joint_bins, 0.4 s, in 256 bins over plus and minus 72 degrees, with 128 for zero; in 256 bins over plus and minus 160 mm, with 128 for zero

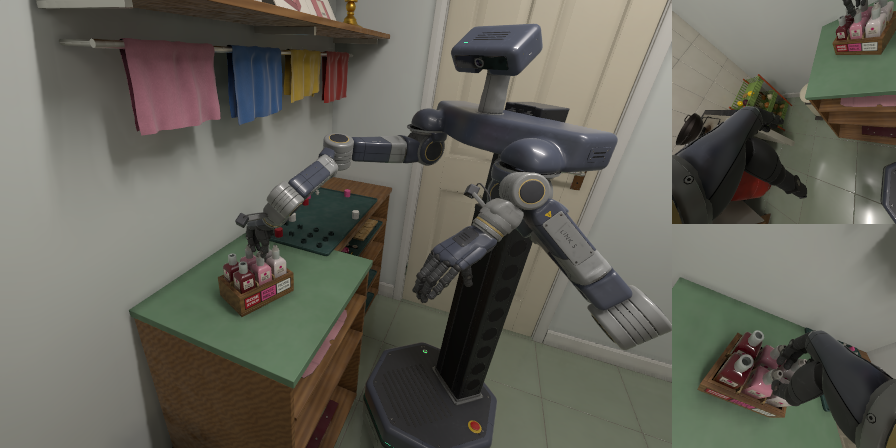R joints -6 89 -102 40 61 -97 111, 640 -85 168, 1 -7 -100, 41 -91 7, 25, tips 16 27 124, 23 67 125, 6 67 125, -10 41 64, -22 40 57. L joints 101 63 -54 144 79 -101 28, 293 294 264, 0 0 -100, -100 0 0, 96, tips 15 12 123, 21 -106 124, 4 -106 125, -13 -107 122, -28 -104 102. Torso joints 580. Base. Camera 677 765 678, -26 -85 -45, -96 28 4

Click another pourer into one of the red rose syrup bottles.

149 135 131 152 131 120 134 66 127 128 129 128 128 128 128 128 128 128 128 129 129 128 129 128 128 128 128 128 128 128 255 128 128 128 128 128 128 128 128 128 128 128 128 128 128 128 128 128 128 128
